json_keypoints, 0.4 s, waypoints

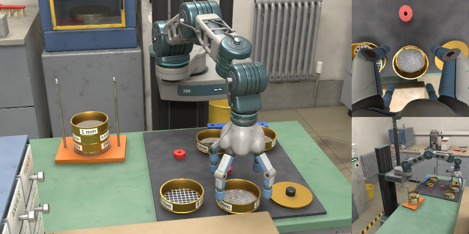R 721 40 81, 0 0 -100, 75 67 0, 135, tips 0 -77 157, 77 0 157, 0 77 158, -77 0 158. Base. Camera 1612 -211 707, -89 10 -45, 11 99 0
{"arm": {"points": [720.5, 40.2, 200.9, 662.6, -11.5, 80.9, 778.4, 91.6, 80.9], "thumb": [0.0, -77.1, 157.5], "index": [77.1, 0.0, 157.4], "middle": [0.0, 77.0, 157.8], "ring": [-77.0, 0.0, 157.9]}, "base": [0.0, 0.0, 0.000]}

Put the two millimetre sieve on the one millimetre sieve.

{"arm": {"points": [719.7, 40.3, 178.3, 665.9, -7.9, 58.3, 773.9, 88.3, 58.4], "thumb": [0.0, -70.8, 157.5], "index": [72.1, 0.0, 157.4], "middle": [0.0, 73.0, 157.8], "ring": [-73.0, 0.0, 157.9]}}
